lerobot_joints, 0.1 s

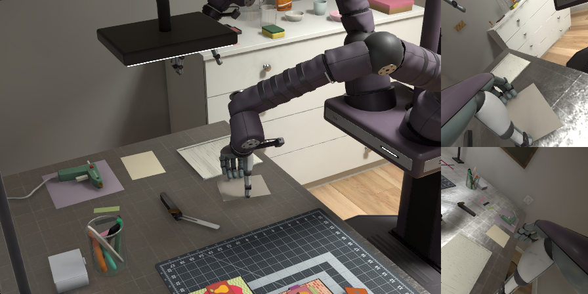R joints 1 4 0 113 -35 28 19, 582 -320 277, 0 0 -100, 100 0 0, 114, tips 15 -24 137, 21 109 141, 4 109 141, -13 110 136, -28 111 118. L joints 0 55 20 78 2 54 -90, 615 8 45, 0 -1 -100, 24 97 -1, 84, tips 14 9 141, 21 -89 140, 4 -91 140, -13 -85 136, -27 -87 121. Torso joints 460. Camera 1260 1219 923, -38 -79 -49, -89 45 -4
{"right_j1.pos": 0.7, "right_j2.pos": 4.1, "right_j3.pos": 0.3, "right_j4.pos": 113.3, "right_j5.pos": -34.9, "right_j6.pos": 28.2, "right_j7.pos": 18.8, "right_grip.pos": 100, "right_thumb_x.pos": 15.1, "right_thumb_y.pos": -24.4, "right_thumb_z.pos": 137.4, "right_index_x.pos": 21.1, "right_index_y.pos": 109.2, "right_index_z.pos": 140.6, "right_middle_x.pos": 3.9, "right_middle_y.pos": 109.5, "right_middle_z.pos": 140.5, "right_ring_x.pos": -12.6, "right_ring_y.pos": 110.0, "right_ring_z.pos": 135.9, "right_little_x.pos": -28.1, "right_little_y.pos": 111.1, "right_little_z.pos": 118.2, "left_j1.pos": -0.2, "left_j2.pos": 55.2, "left_j3.pos": 20.4, "left_j4.pos": 77.6, "left_j5.pos": 1.7, "left_j6.pos": 53.6, "left_j7.pos": -90.4, "left_grip.pos": 74, "left_thumb_x.pos": 14.3, "left_thumb_y.pos": 9.1, "left_thumb_z.pos": 140.7, "left_index_x.pos": 21.2, "left_index_y.pos": -88.6, "left_index_z.pos": 140.3, "left_middle_x.pos": 4.3, "left_middle_y.pos": -91.3, "left_middle_z.pos": 140.2, "left_ring_x.pos": -12.6, "left_ring_y.pos": -84.8, "left_ring_z.pos": 136.2, "left_little_x.pos": -27.3, "left_little_y.pos": -87.2, "left_little_z.pos": 120.9, "t1.pos": 459.8}

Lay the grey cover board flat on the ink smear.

{"right_j1.pos": 0.7, "right_j2.pos": 4.2, "right_j3.pos": 0.3, "right_j4.pos": 113.3, "right_j5.pos": -34.8, "right_j6.pos": 28.1, "right_j7.pos": 18.7, "right_grip.pos": 100, "right_thumb_x.pos": 15.1, "right_thumb_y.pos": -24.4, "right_thumb_z.pos": 137.4, "right_index_x.pos": 21.1, "right_index_y.pos": 109.2, "right_index_z.pos": 140.6, "right_middle_x.pos": 3.9, "right_middle_y.pos": 109.5, "right_middle_z.pos": 140.5, "right_ring_x.pos": -12.6, "right_ring_y.pos": 110.0, "right_ring_z.pos": 135.9, "right_little_x.pos": -28.1, "right_little_y.pos": 111.1, "right_little_z.pos": 118.2, "left_j1.pos": -0.7, "left_j2.pos": 58.0, "left_j3.pos": 20.2, "left_j4.pos": 76.8, "left_j5.pos": 1.3, "left_j6.pos": 51.5, "left_j7.pos": -90.7, "left_grip.pos": 61, "left_thumb_x.pos": 15.0, "left_thumb_y.pos": -8.4, "left_thumb_z.pos": 142.7, "left_index_x.pos": 20.9, "left_index_y.pos": -78.1, "left_index_z.pos": 139.4, "left_middle_x.pos": 4.1, "left_middle_y.pos": -86.2, "left_middle_z.pos": 139.6, "left_ring_x.pos": -12.6, "left_ring_y.pos": -85.0, "left_ring_z.pos": 136.2, "left_little_x.pos": -27.2, "left_little_y.pos": -87.4, "left_little_z.pos": 120.9, "t1.pos": 459.8}
